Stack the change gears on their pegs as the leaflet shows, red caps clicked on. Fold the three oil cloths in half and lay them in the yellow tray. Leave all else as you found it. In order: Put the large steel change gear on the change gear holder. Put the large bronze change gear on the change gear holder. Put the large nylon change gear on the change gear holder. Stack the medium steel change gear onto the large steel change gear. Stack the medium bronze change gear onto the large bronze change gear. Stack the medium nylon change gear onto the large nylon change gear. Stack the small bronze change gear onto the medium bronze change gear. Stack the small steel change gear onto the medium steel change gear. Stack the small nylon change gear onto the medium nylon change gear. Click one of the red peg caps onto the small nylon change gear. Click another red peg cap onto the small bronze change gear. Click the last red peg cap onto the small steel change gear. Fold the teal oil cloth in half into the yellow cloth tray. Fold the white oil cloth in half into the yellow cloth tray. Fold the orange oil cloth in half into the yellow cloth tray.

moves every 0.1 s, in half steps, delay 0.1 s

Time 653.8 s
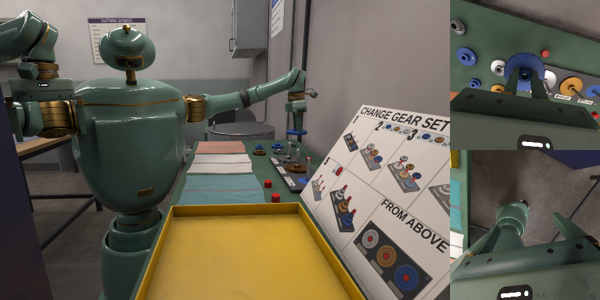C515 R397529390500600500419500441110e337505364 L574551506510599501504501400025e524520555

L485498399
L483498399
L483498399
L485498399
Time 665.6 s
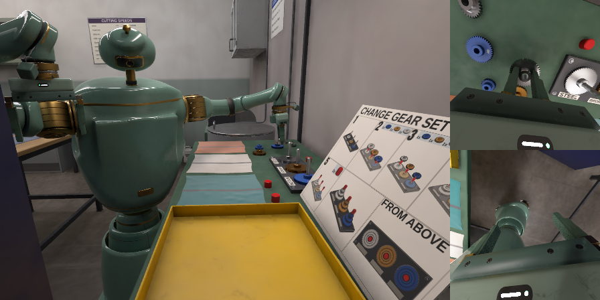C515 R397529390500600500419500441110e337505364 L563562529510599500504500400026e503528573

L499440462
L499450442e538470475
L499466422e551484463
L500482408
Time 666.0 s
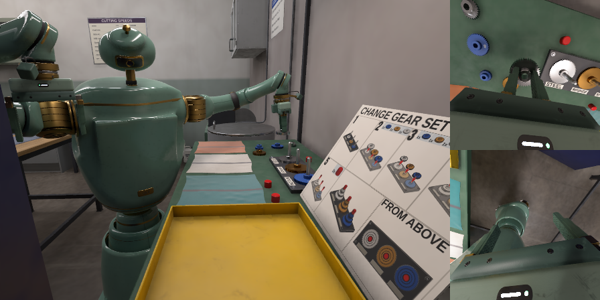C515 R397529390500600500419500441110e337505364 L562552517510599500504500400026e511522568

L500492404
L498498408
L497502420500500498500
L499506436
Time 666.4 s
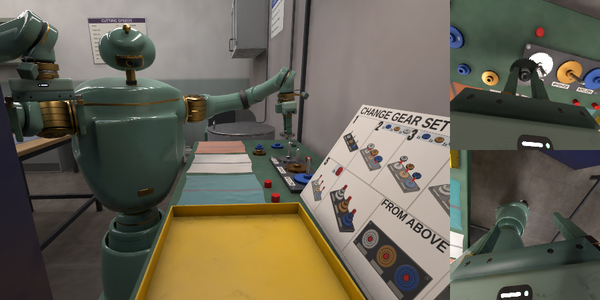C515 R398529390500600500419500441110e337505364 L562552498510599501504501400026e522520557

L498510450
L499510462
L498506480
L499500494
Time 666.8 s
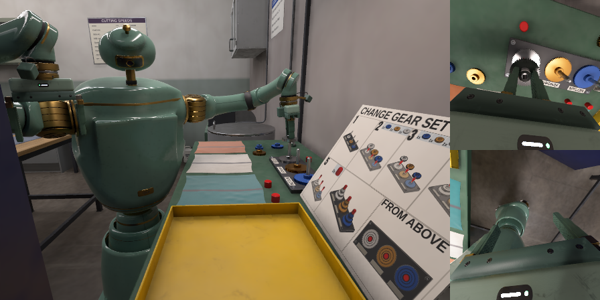C515 R398529390500600500419500441110e337505364 L562554489510599501504500400026e526521552

L498498500
hold
hold
L500502498
L500506496
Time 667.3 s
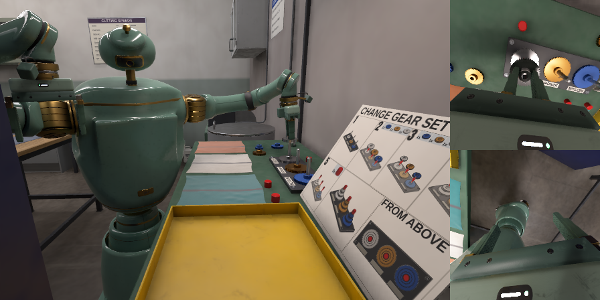C515 R397529390500600500419500441110e337505364 L562554489510599501504500400026e526521552

L500510498
L500510500
L498510502
L500512500
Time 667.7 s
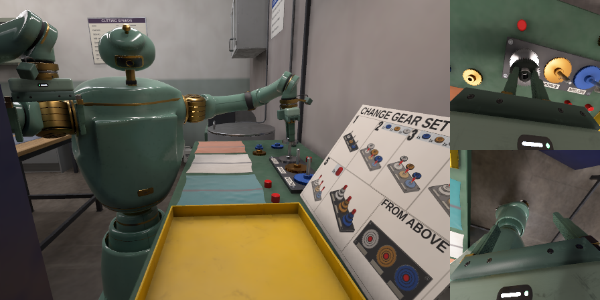C515 R397529390500600500419500441110e337505364 L562557489510599501504500400026e526521552

L500512500
L500510500
hold
hold
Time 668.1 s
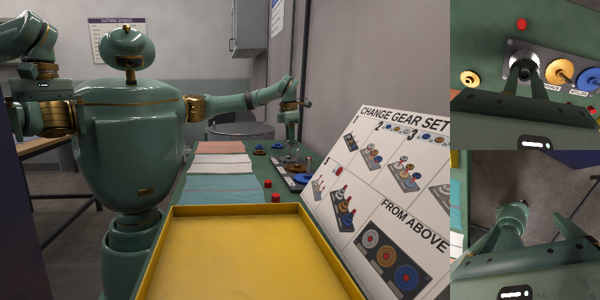C515 R397529390500600500419500441110e337505364 L562559489510599501504500400026e526521553

hold
L498514500
L498528500
L500534500
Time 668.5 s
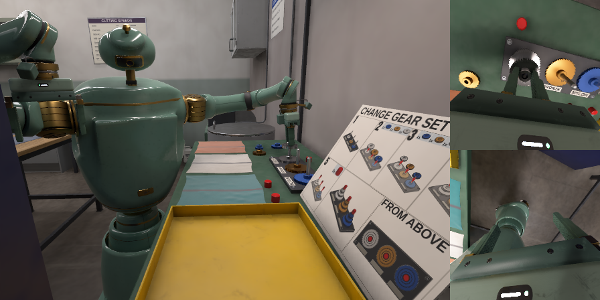C515 R397529390500600500419500441110e337505364 L562563489510599501504500400026e525521553

L500532500
L500528500
L500524500
L500516500
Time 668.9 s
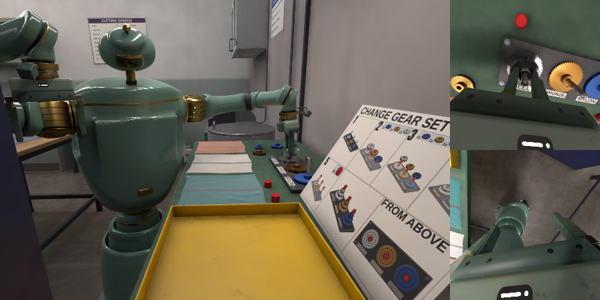C515 R397529390500600500419500441110e337505364 L562569489510599501504500400026e525521554

L498510500
L498510500
hold
hold
L498510500500500502521
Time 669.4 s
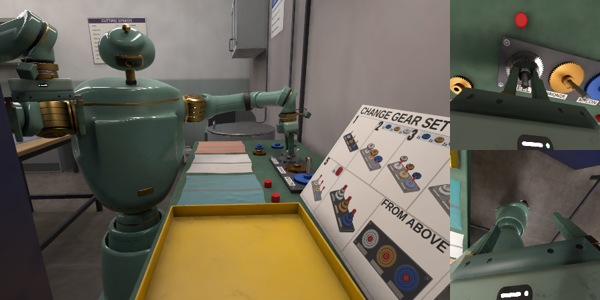C515 R397529390500600500419500441110e337505364 L562569489511599500504500400026e525521554

hold
L500508500
hold
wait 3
L500476500
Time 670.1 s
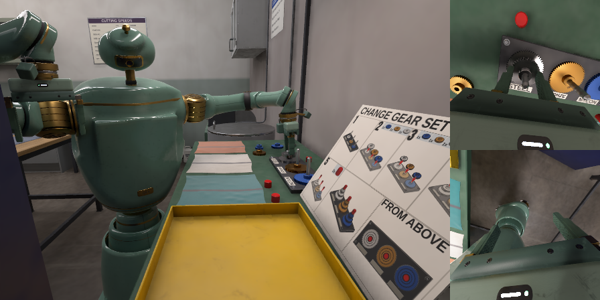C515 R397529390500600500419500441110e337505364 L562569489510599500504499400046e525521554

L500442500e507506493
L500422502
L495424508
L477446534502492500500
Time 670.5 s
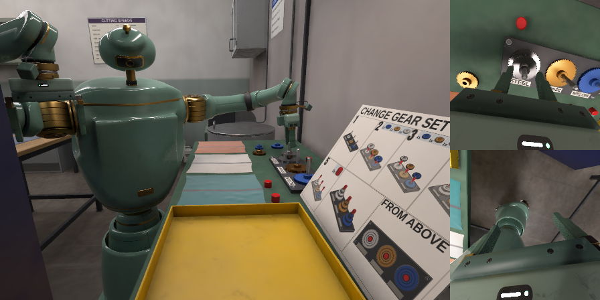C515 R397529390500600500419500441110e337505364 L562558489510599500504499400047e526521553

L461472564502484500500
L449492583500480500500
L443504589500480500500e422496573
L441512589500480502500e414502570
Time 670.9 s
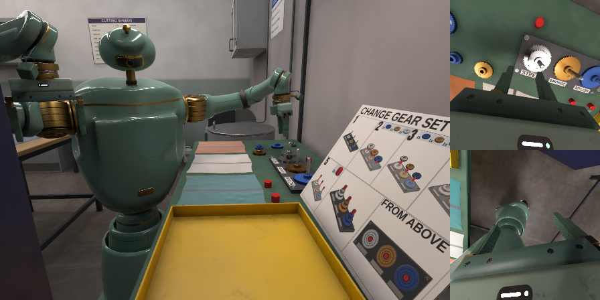C515 R397529390500600500419500441110e337505364 L554553502511599501515500401047e513519566

L445516587500480502500e411506562
L450526577500482502500e416510549
L457536564500488502500e423518541
L468546549500494502500e440530527
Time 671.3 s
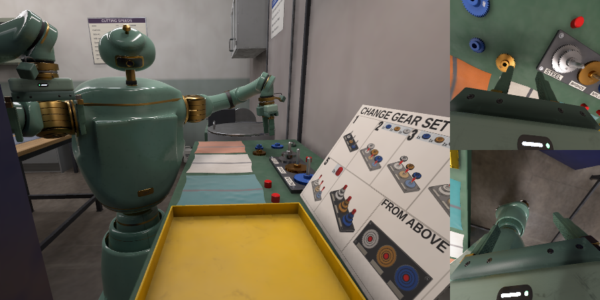C515 R397529390500600500419500441110e337505364 L543557519511599502528499404047e495522577

L475552536e453538518
L480556530e459542514
L482552526e463538509
L489532515e476524506
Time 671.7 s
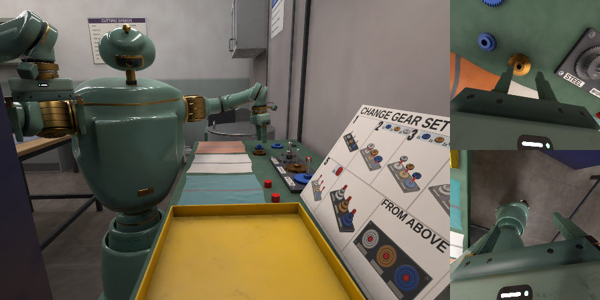C515 R397529390500600500419500441110e337505364 L538568527510599503529500404047e485531580

Le494508501
L498500502
hold
L500502500
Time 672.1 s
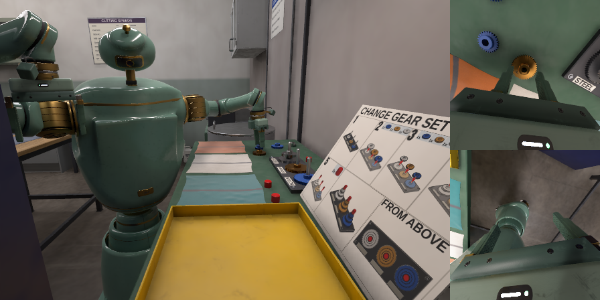C515 R397529390500600500419500441110e337505364 L537571528510599503529500404047e484532580

L500512502
L500524502
L498530502
L498528502e494520499
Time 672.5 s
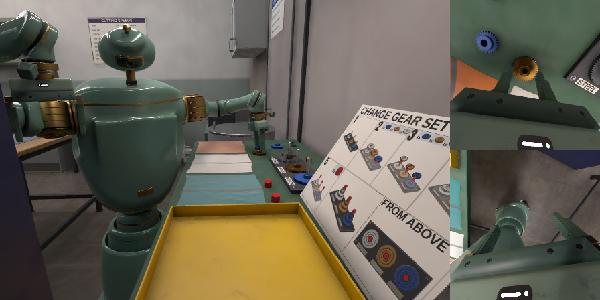C515 R397529390500600500419500441110e337505364 L537575529510599503529500404047e483535580

L500520500e498518498
L500514500e498516498
hold
hold
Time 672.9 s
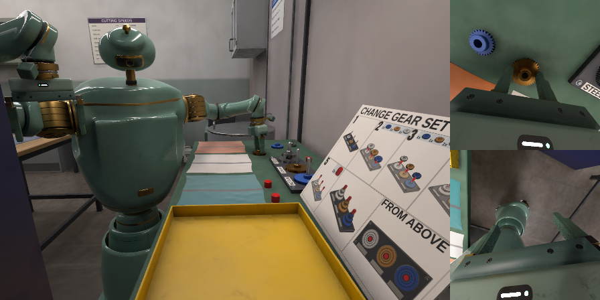C515 R397529390500600500419500441110e337505364 L537579529510599503530500404047e483538580

hold
L500502500500500500468
hold
hold
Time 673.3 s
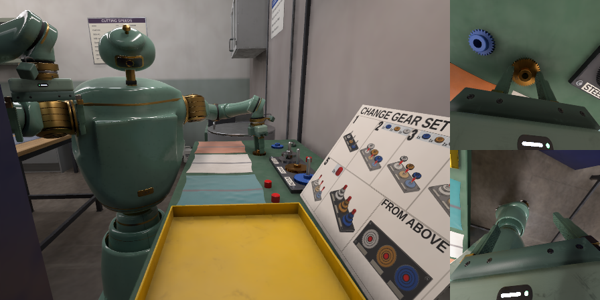C515 R397529390500600500419500441110e337505364 L537579529510599503529500404025e483538580

L500502502
hold
hold
L502474500
L502446498e514460501
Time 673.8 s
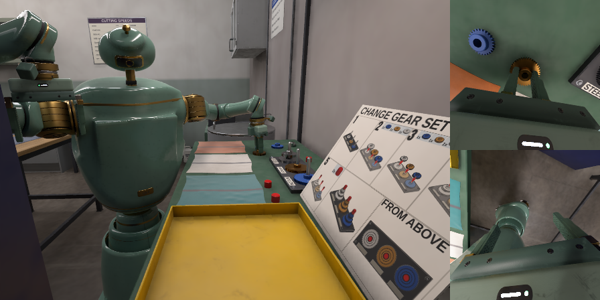C515 R397529390500600500419500441110e337505364 L537577529510599503530500404026e483536580

L502430496e516452501
L502428496e516452499
L503430492e518450496
L507432485e525452492
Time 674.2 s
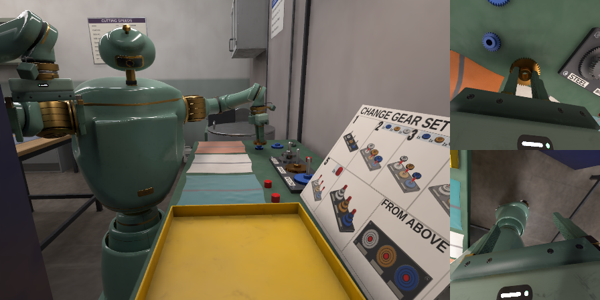C515 R397529390500600500419500441110e337505364 L538562527510599503529500404026e487526580

L512438471502502500500e541454484
L518446452502506500500e556460477
L528464431500508500500e575470463
L533480417500512500500e586482452
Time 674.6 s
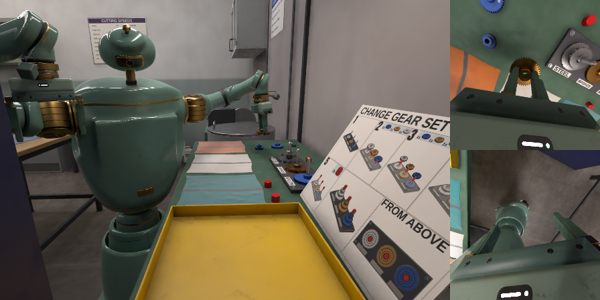C515 R397529390500600500419500441110e337505364 L541551518510599503526500403026e498517575

L534492411500512498500e588496446
L534496409498512498500e585504438
L536496409498512498500e583512433
L536498409500512498500
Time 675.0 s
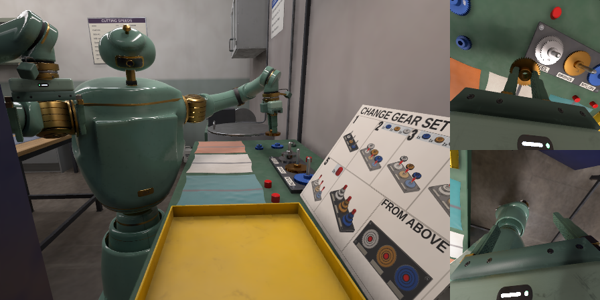C515 R397529390500600500419500441110e337505364 L549550498510600502517500401026e517517562

L536498407500512498500
L534498409500512498500
L534498409500512498500
L534500411500512498500
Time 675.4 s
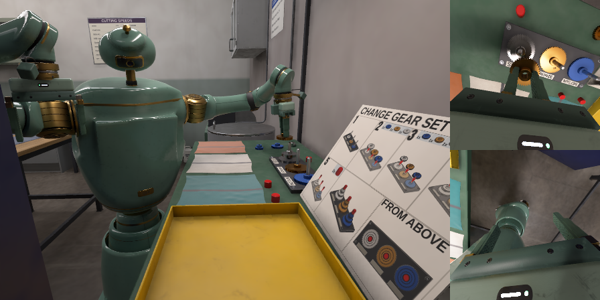C515 R397529390500600500419500441110e337505364 L556551478510600501508501400026e532523543

L530502425498508498500e536516423
L523504442498504498500e521504446
L518508454e515500459
L513512465500502498500e510500471
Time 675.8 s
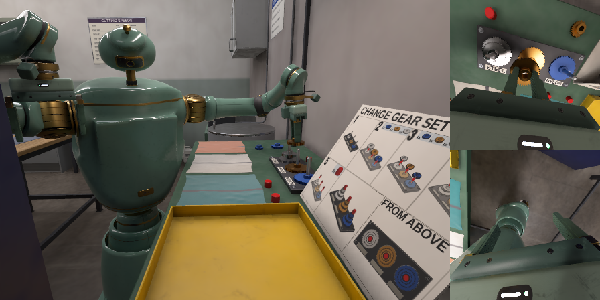C515 R397529390500600500419500441110e337505364 L561552465510600500505500400026e538526529

L508508481e505498484
hold
hold
hold
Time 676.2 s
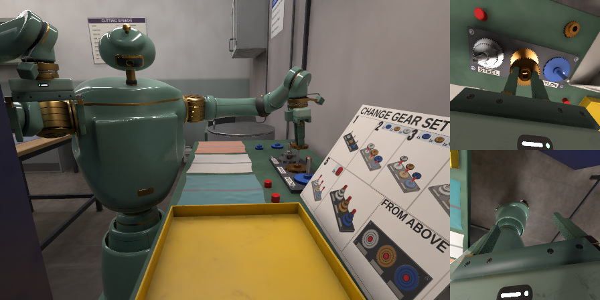C515 R397529390500600500419500441110e337505364 L563554462510599500504500400026e539526527

L500498500
hold
L498498500
L496502500
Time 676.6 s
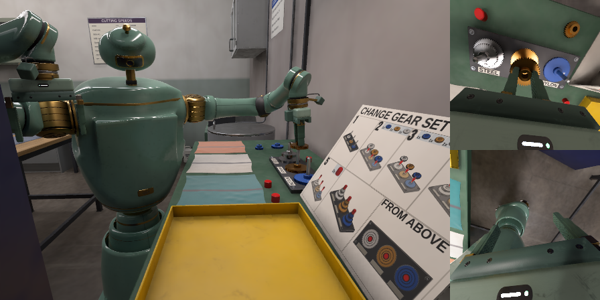C515 R397529390500600500419500441110e337505364 L563554462510599500504500400026e539526527

L496506500
L498508502
L498508502
L498508502
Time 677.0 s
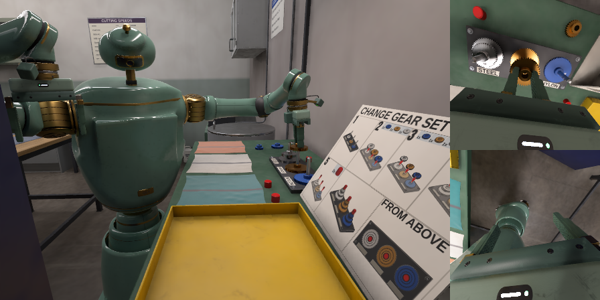C515 R397529390500600500419500441110e337505364 L562556462510599500504500400026e538526528

L500510502
L500508502
L498506502
hold
